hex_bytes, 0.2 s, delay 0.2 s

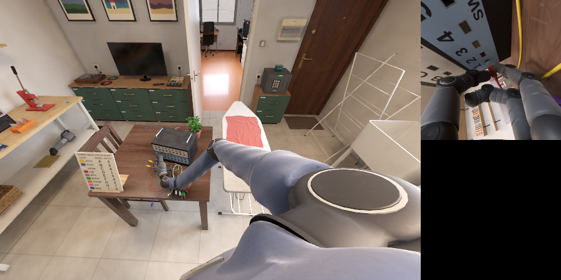R -423 913 746, -49 11 87, -39 86 -33, 0, tips 0 -11 166, 15 13 177, -15 -26 119. Base. Camera 1731, 0 69 72, 100 0 0

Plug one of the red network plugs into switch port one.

7FD7F7810800800800FFF800800800800800800800800800800800800
